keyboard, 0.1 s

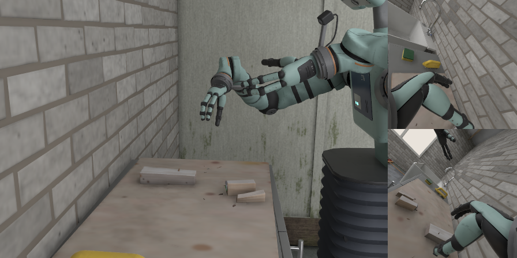R 50 242 1122, -17 92 -34, -41 -38 -83, 70, tips 13 -2 105, 18 80 105, 3 81 105. L 126 87 840, -81 10 58, 50 -42 76, 81, tips 13 10 103, 18 -89 104, 3 -89 105. Camera 411, 0 23 97, 100 0 0

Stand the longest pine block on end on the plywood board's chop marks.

R> a8 f6 s12 i3 q2 j2
